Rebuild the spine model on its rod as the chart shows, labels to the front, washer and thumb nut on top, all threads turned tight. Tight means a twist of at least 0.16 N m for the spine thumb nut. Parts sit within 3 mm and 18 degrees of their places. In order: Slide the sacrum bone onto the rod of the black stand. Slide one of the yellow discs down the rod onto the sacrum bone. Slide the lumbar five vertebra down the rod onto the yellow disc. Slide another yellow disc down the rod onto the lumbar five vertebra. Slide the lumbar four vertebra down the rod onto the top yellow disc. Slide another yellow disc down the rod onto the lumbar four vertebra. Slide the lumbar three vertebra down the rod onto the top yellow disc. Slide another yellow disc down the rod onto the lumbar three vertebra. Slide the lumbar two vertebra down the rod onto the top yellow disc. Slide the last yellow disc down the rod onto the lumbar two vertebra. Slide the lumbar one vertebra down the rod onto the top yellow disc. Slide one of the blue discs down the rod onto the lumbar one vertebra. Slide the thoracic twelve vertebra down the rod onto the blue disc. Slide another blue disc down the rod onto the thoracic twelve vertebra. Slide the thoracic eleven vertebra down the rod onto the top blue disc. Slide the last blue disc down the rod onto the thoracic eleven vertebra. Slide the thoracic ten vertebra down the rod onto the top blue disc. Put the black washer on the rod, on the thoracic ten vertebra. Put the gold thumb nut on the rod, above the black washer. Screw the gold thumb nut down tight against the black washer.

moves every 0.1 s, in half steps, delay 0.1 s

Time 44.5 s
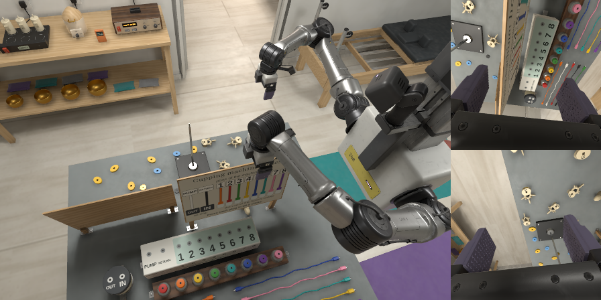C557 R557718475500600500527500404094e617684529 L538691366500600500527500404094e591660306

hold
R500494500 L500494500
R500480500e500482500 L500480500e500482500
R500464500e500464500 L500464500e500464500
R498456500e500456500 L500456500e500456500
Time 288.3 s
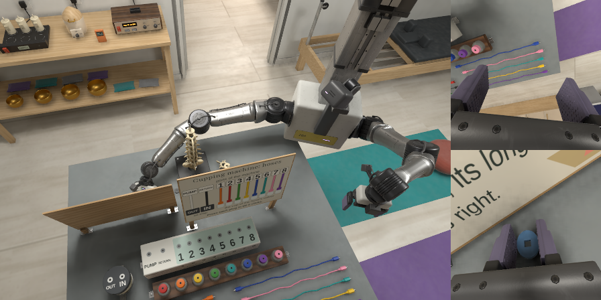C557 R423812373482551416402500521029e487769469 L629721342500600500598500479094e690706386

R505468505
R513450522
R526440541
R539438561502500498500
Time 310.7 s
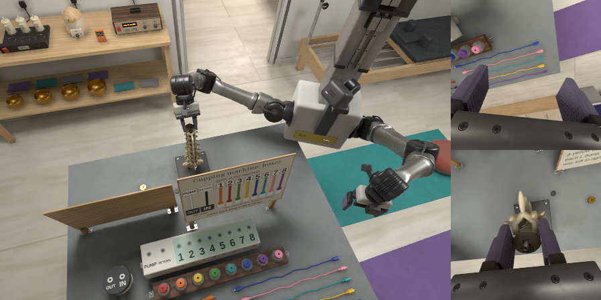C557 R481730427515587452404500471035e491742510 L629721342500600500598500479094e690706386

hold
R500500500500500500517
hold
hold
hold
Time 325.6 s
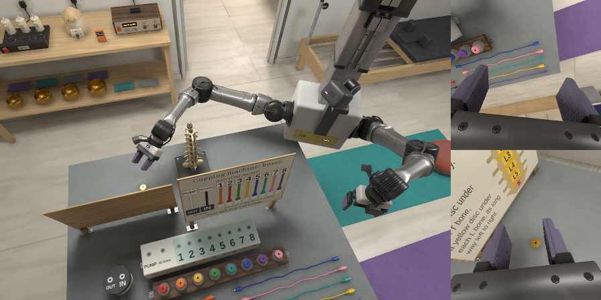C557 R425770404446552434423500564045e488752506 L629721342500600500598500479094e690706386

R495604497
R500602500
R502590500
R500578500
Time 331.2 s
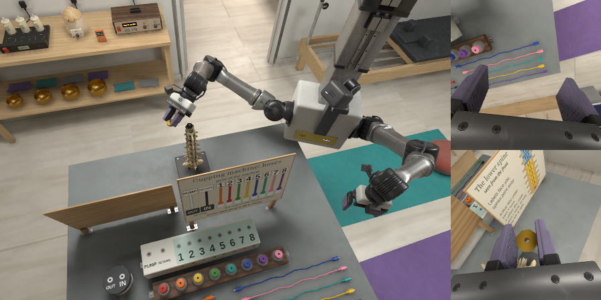C557 R463715425446552434423500563027e499734525 L629721342500600500598500479094e690706386

R571506545
R553510531
R533508520
R515506508
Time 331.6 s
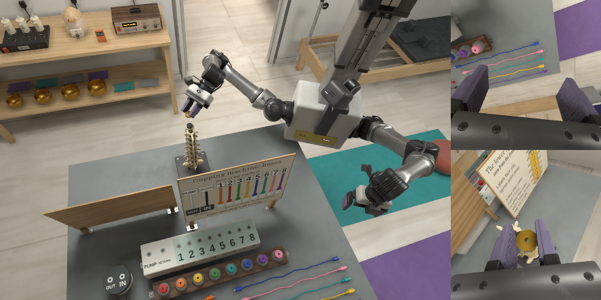C557 R479715435446551434423500563027e505734535 L629721342500600500598500479094e690706386

hold
hold
hold
hold
R496500486
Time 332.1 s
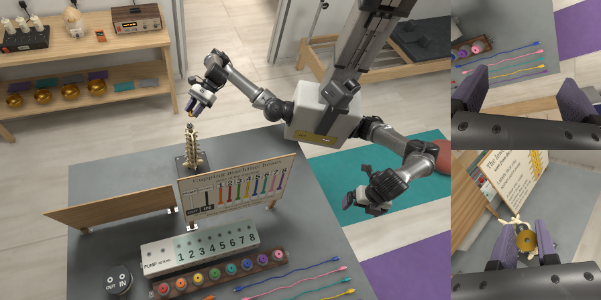C557 R481716436446552434422500563027e506734537 L629721342500600500598500479094e690706386

R492502473
R489508467
R489512467498500500500
R493514479
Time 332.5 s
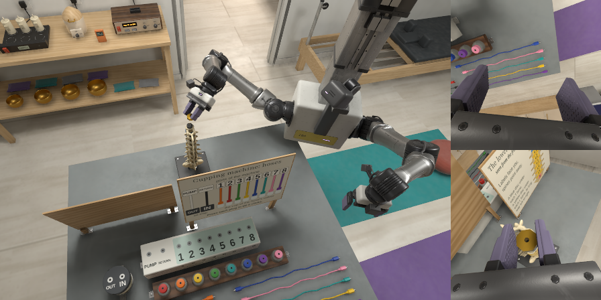C557 R479717431446552434422500563027e504733533 L629721342500600500598500479094e690706386

R497514492
R500516498
R500514500
hold
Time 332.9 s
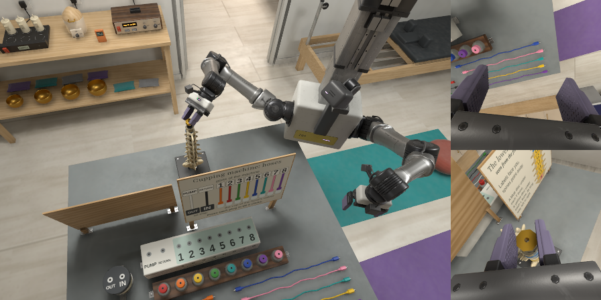C557 R478720428446551433422500563027e503734531 L629721342500600500598500479094e690706386

R500502500
hold
hold
R500500500500500500519
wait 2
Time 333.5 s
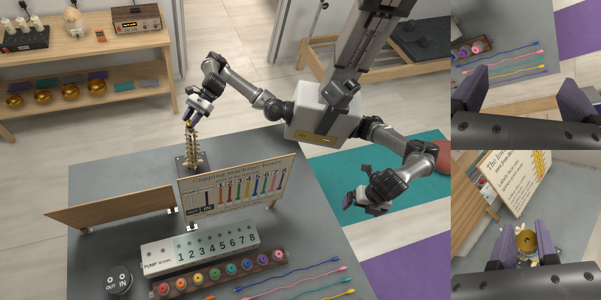C557 R478721428446551433422500563027e503734532 L629721342500600500598500479094e690706386

hold
hold
hold
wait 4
R500496500
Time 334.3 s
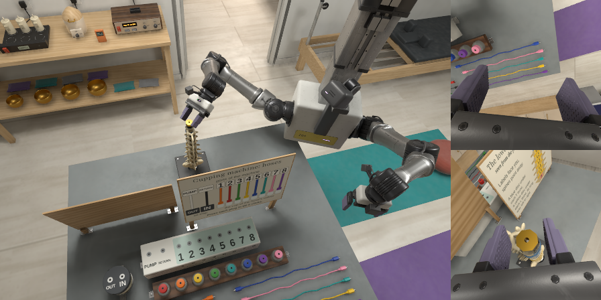C557 R478721428446551433422500563046e503734532 L629721342500600500598500479094e690706386

R500488500
R500486500504498501500
R500490500511496505500
R500496500521492509500
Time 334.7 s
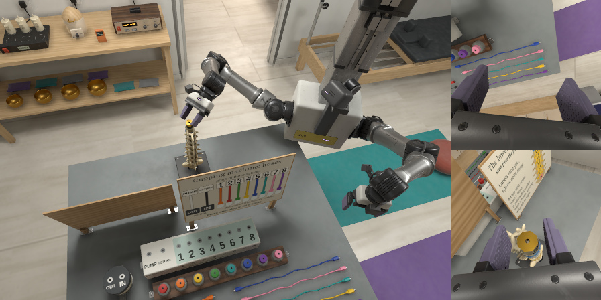C557 R478719428446552434422498562046e503733531 L629721342500600500598500479094e690706386

R500498502532486512500
R500498500540480513500
R500498500544478514500
R500498502546476512500
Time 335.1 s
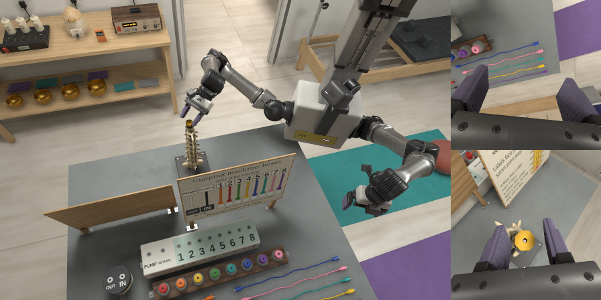C557 R478718428448564443416476549046e503728528 L629721342500600500598500479094e690706386

R502498502545472508500
R502496500545470506500
R500496500545468504500
R500498502542466500500
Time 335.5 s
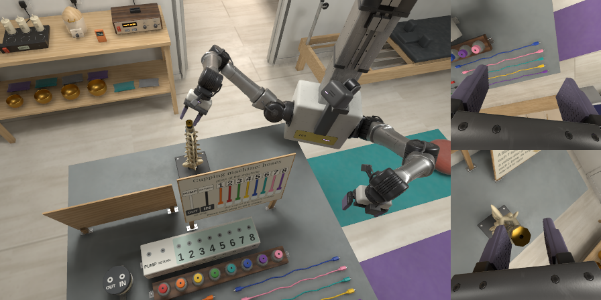C557 R479717429454578457411458519046e505718522 L629721342500600500598500479094e690706386

R500498502540466497500
R502498502540464495500
R502498502537462493500
R502500502535460489500
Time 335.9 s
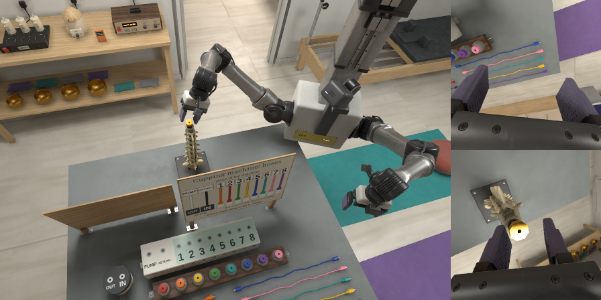C557 R479717429466590473410461481046e507711515 L629721342500600500598500479094e690706386

R502502502535458487500
R503502504530458484500e503480465
R502502502528458482500e514472468
R500504502524458481500e518466469
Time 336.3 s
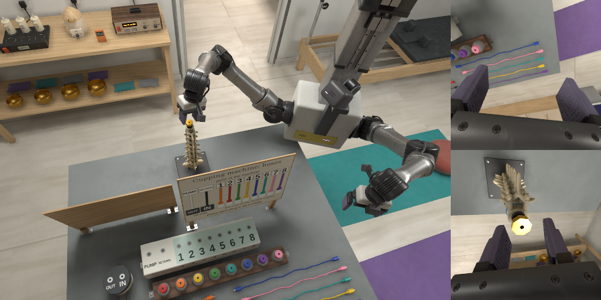C557 R480717430483598488418479446046e507707507 L629721342500600500598500479094e690706386

R500504502518462481500e514474472
R502502502514470484500e511482478
R502502502509478489500
R500506502503488494500e503494494
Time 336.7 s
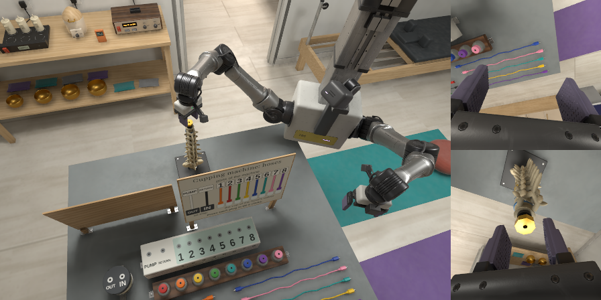C557 R480718430498600499434498425046e510701501 L629721342500600500598500479094e690706386

R500512500502496498500
R500516500
R500520500
R500520500
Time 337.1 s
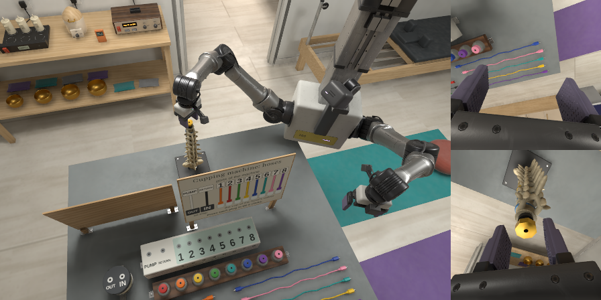C557 R480721430500600500437500422046e510701501 L629721342500600500598500479094e690706386

R500518500
R500514500
hold
hold
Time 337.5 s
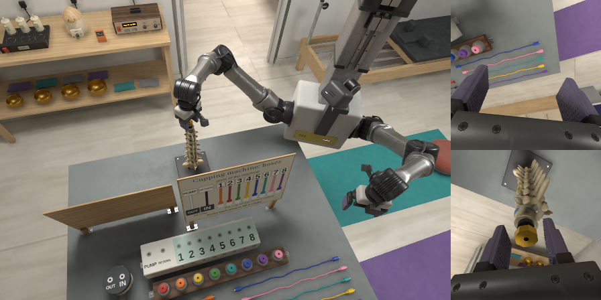C557 R480724430500600500437500423046e509703502 L629721342500600500598500479094e690706386

hold
R500500500500500500474
hold
hold
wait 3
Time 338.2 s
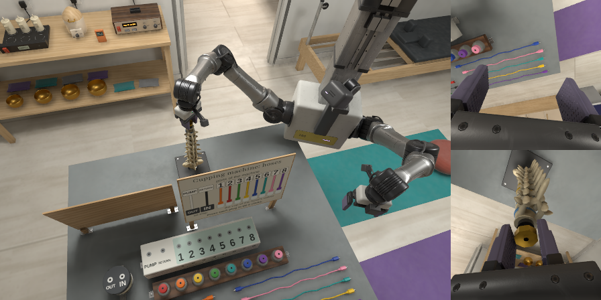C557 R480724430500600500437500423028e509703502 L629721342500600500598500479094e690706386

hold
hold
hold
R500500500500500500490
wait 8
R500500500500526500500
R500500500500556500500
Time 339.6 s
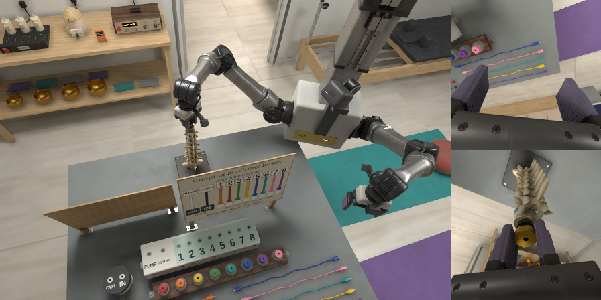C557 R480724430500600500435500424027e509703502 L629721342500600500598500479094e690706386

R500500500500580500500
R500500500500596500500
R500500500500604500500
R500500502500606500500e522478495
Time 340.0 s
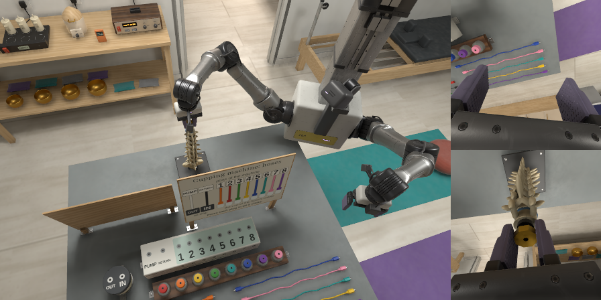C557 R480724430500600500402500478027e514698502 L629721342500600500598500479094e690706386

R500500500500606500500e506492499
R500500500500606500500e502498500
R500500500500604500500e502498500
R500500500500604500500e498502500
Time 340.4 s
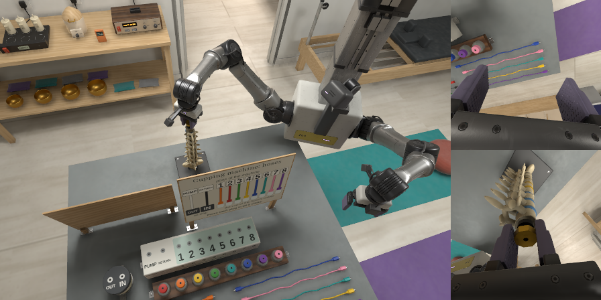C557 R480724430500600500416500555027e516695501 L629721342500600500598500479094e690706386

R500500500500606500500e498502500
R500500500500606500500e500500500
R500500502500606500500e502498500
R500500502500606500500e498502502
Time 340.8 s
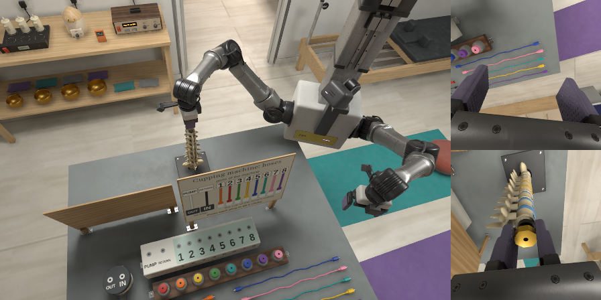C557 R480724430500600500481500598027e516695501 L629721342500600500598500479094e690706386

R500500500500606500500e498504500
R500500500500606500500e500500500
R500500500500606500500e502498502
R500500502500606500500e498500502
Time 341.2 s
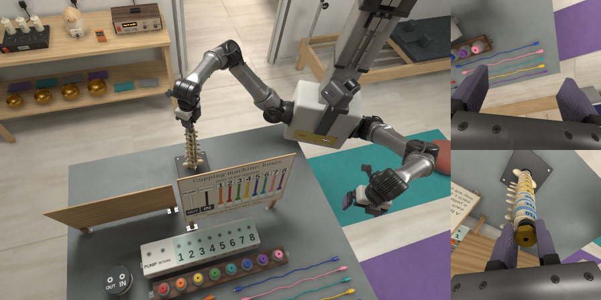C557 R480724430500600500558500582027e516695501 L629721342500600500598500479094e690706386

R500502502500606500500e504496499
R500502502500602500500e506494499
R500500500500588500500
R500500500500568500500
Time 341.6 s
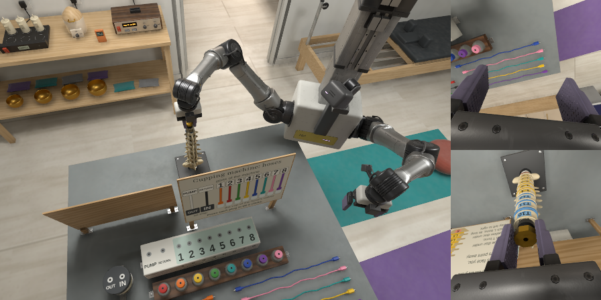C557 R480724430500600500598500518027e517694501 L629721342500600500598500479094e690706386

R500500502500538500500
hold
hold
R500500502500500500510
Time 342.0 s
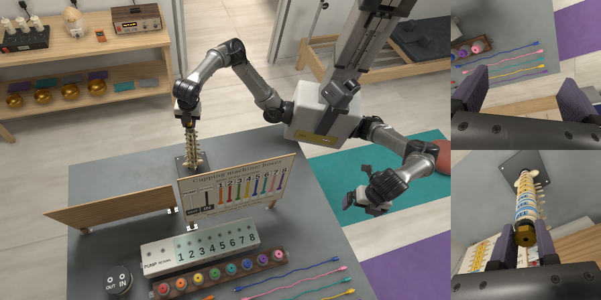C557 R480724430500600500600500494027e520691500 L629721342500600500598500479094e690706386

hold
hold
hold
hold
hold
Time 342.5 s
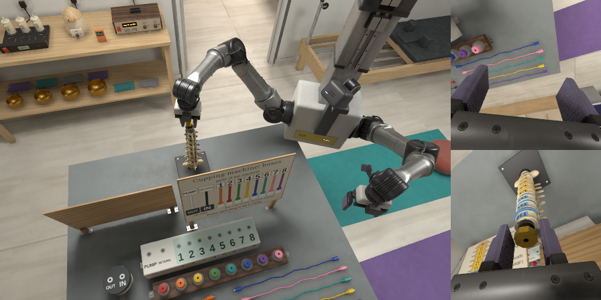C557 R480724430500600500600500494037e520691500 L629721342500600500598500479094e690706386

R500502498500494500500
R500502500500472500500
R500500500500444500500e475524507
R500498500500418500500
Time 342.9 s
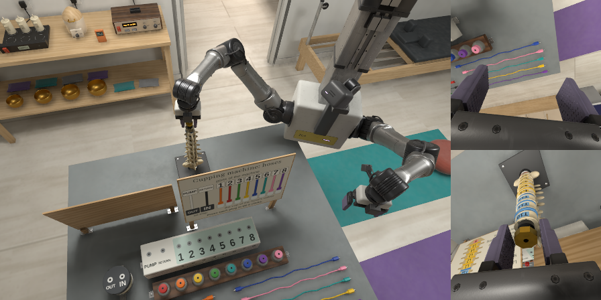C557 R480725430500600500600500509037e519692500 L629721342500600500598500479094e690706386

R500500500500400500500
R500500500500392500500
R500500500500390500500
R500500500500390500500e476528501
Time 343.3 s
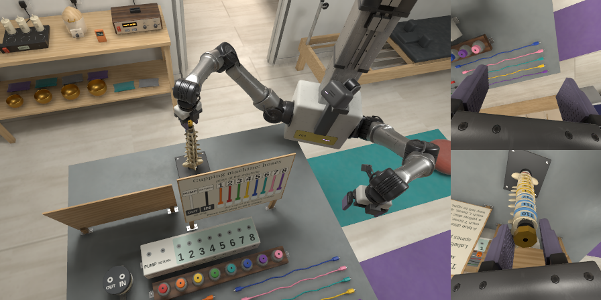C557 R480724430500600500566500575037e512700502 L629721342500600500598500479094e690706386

R500502500500390500500e488514500
R500502500500392500500e498502500
R500500500500392500500e500500500
R500500500500390500500e500500500
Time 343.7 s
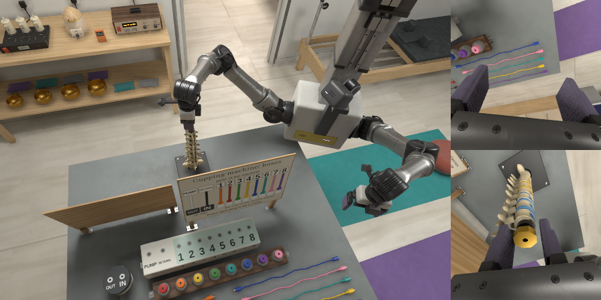C557 R480725430500600500490500599037e509703502 L629721342500600500598500479094e690706386

R500500500500390500500e500500500
R500500500500390500500e500500500
R500500500500390500500e498502500
R500500500500390500500e500500500
